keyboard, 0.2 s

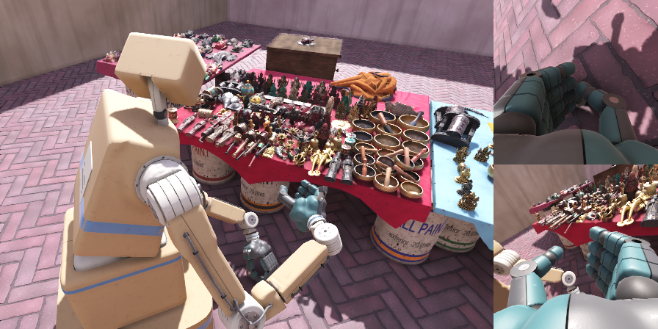R 201 721 855, -26 14 96, 92 35 20, 49, tips 0 -39 180, 43 36 183, 14 36 183, -14 36 183, -43 36 183. L 120 1166 785, 29 69 -66, -87 48 12, 0, tips 0 13 179, 43 -11 183, 14 -11 183, -14 -11 183, -43 -11 183. Camera 1207, 2 57 82, 100 -4 0

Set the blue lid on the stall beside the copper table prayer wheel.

L> a1 r3 w1
